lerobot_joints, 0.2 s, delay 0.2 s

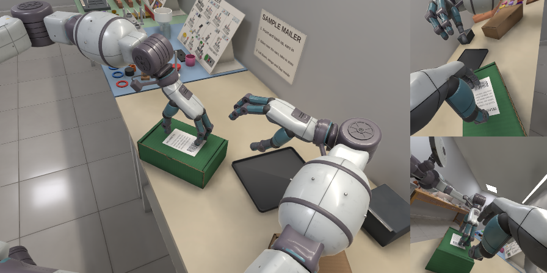R joints 100 48 -45 68 148 -97 -73, 763 -280 210, -21 69 -70, -14 68 72, 78, tips 21 9 154, 30 107 155, 6 107 155. L joints 127 29 -87 105 82 -63 18, 704 -99 104, -5 9 -99, -50 86 10, 78, tips 21 -9 153, 30 -107 154, 5 -108 155. Torso joints 278. Base. Camera 285 -591 690, 53 51 -68, 73 -68 6
{"right_j1.pos": 100.2, "right_j2.pos": 47.5, "right_j3.pos": -44.9, "right_j4.pos": 67.9, "right_j5.pos": 148.0, "right_j6.pos": -96.7, "right_j7.pos": -72.5, "right_grip.pos": 66, "right_thumb_x.pos": 21.0, "right_thumb_y.pos": 8.6, "right_thumb_z.pos": 153.6, "right_index_x.pos": 29.6, "right_index_y.pos": 107.3, "right_index_z.pos": 154.8, "right_middle_x.pos": 6.2, "right_middle_y.pos": 106.6, "right_middle_z.pos": 154.9, "left_j1.pos": 126.9, "left_j2.pos": 28.9, "left_j3.pos": -87.0, "left_j4.pos": 105.0, "left_j5.pos": 82.2, "left_j6.pos": -63.2, "left_j7.pos": 17.9, "left_grip.pos": 66, "left_thumb_x.pos": 21.4, "left_thumb_y.pos": -8.8, "left_thumb_z.pos": 153.1, "left_index_x.pos": 30.2, "left_index_y.pos": -107.2, "left_index_z.pos": 154.3, "left_middle_x.pos": 5.3, "left_middle_y.pos": -107.9, "left_middle_z.pos": 155.0, "t1.pos": 277.9, "forward.pos": 0.0, "left.pos": 0.0, "turn_left.pos": 0.0}

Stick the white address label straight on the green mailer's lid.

{"right_j1.pos": 100.2, "right_j2.pos": 47.5, "right_j3.pos": -44.9, "right_j4.pos": 67.7, "right_j5.pos": 148.1, "right_j6.pos": -96.8, "right_j7.pos": -72.6, "right_grip.pos": 66, "right_thumb_x.pos": 21.1, "right_thumb_y.pos": 8.4, "right_thumb_z.pos": 153.6, "right_index_x.pos": 29.6, "right_index_y.pos": 107.6, "right_index_z.pos": 154.8, "right_middle_x.pos": 6.3, "right_middle_y.pos": 106.2, "right_middle_z.pos": 154.9, "left_j1.pos": 126.6, "left_j2.pos": 28.5, "left_j3.pos": -87.2, "left_j4.pos": 104.7, "left_j5.pos": 81.5, "left_j6.pos": -63.0, "left_j7.pos": 18.2, "left_grip.pos": 66, "left_thumb_x.pos": 21.2, "left_thumb_y.pos": -8.5, "left_thumb_z.pos": 153.3, "left_index_x.pos": 29.4, "left_index_y.pos": -106.5, "left_index_z.pos": 154.4, "left_middle_x.pos": 6.0, "left_middle_y.pos": -107.6, "left_middle_z.pos": 154.4, "t1.pos": 277.9, "forward.pos": 0.0, "left.pos": -0.1, "turn_left.pos": 0.0}
